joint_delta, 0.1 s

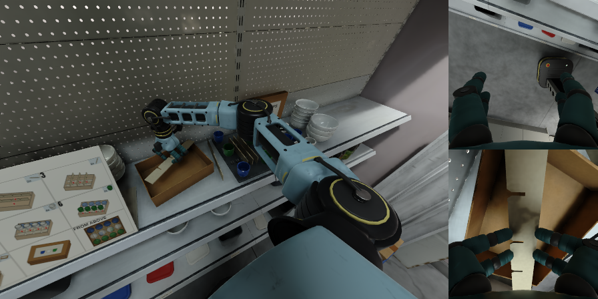R joints 89 31 -93 70 -89 87 16, 574 -181 82, -1 0 -100, -92 -39 1, 28, tips 18 -21 109, 19 23 109, -19 21 109, -19 -22 109. L joints 128 104 -120 120 -93 101 -72, 342 441 124, 0 0 -100, 0 -100 0, 112, tips 19 66 131, 19 -66 131, -19 -66 131, -19 66 131. Torso joints 788. Base. Head -42 43. Camera 115 -54 544, 54 -49 -69, -67 -74 0

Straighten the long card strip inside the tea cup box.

R505507503506501507401485t500504498i500497499m500495498r500504498 B500500500
